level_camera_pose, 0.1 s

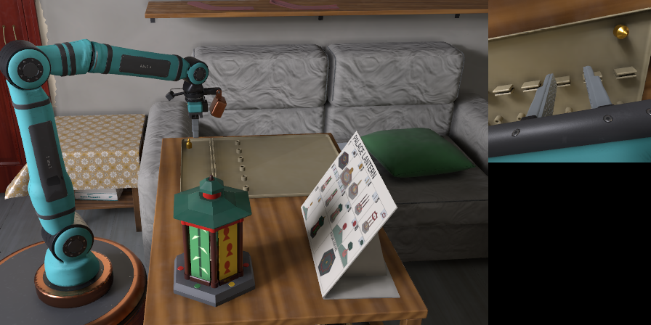R -169 816 1813, 0 100 -1, -15 1 99, 38. Base. Camera 931, 0 46 89, 100 0 0
R458704703500600499485501599038 B500500500

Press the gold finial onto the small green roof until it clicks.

R453710717500600500490500599038
